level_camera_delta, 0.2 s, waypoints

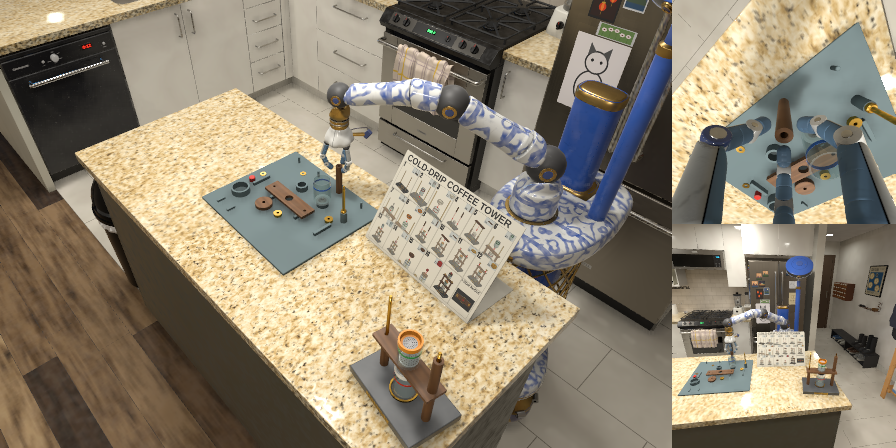R 6 1040 1399, 0 100 -1, -46 -1 -89, 35, tips 0 -25 147, 22 13 147, -22 13 147. Base. Camera 1163, 0 68 73, 100 0 0

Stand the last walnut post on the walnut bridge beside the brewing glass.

R500523500500500500497t500503500i497498500m503499500 B500500500
